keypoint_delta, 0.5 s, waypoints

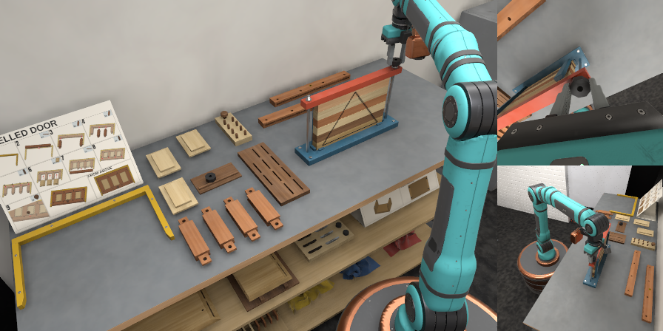R 452 650 1240, 0 100 0, 98 0 19, 34. Base. Camera 915, -5 66 75, 100 8 0

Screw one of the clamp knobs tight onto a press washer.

R500501500490500496509500503
